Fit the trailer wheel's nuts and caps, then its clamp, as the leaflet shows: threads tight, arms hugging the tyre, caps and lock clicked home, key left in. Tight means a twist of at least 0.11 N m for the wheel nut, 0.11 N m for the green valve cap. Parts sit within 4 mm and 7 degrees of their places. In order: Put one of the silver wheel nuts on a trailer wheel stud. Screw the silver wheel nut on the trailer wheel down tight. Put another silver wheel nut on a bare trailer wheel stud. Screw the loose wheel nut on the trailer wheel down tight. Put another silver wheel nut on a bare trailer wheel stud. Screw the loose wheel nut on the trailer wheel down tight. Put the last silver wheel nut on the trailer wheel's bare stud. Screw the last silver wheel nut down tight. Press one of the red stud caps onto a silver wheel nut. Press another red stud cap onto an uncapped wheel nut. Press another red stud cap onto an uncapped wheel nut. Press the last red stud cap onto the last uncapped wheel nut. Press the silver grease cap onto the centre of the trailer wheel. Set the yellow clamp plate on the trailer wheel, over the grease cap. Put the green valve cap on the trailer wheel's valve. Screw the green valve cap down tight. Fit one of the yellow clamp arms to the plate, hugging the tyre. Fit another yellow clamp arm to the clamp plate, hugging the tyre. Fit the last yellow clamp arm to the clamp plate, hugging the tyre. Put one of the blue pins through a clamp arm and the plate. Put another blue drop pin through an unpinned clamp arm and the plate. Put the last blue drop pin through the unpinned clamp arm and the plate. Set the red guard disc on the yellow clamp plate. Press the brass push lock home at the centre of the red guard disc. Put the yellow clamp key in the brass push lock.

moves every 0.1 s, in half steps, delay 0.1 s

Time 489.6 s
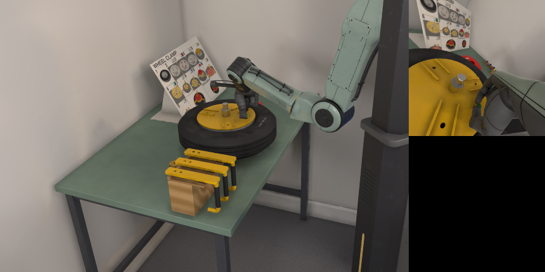C528 R522688640500600500528500596001t522541628i525568631m508554576r487552567e581648553

R498470501t500492500i498510499m500499506r500498506
R500466500t500495500i499508499m500498509r500497508
R500468500m500498509r500498508
R500480500t500501500m500500507r500499506
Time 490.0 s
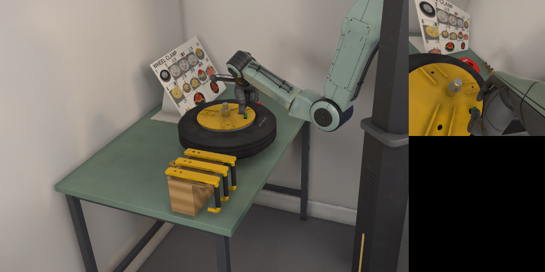C528 R522682640500600500528500596012t522534628i523577631m508552582r487549573e580647554

hold
Rm499501503r500500502
hold
Rm500500501r500500501
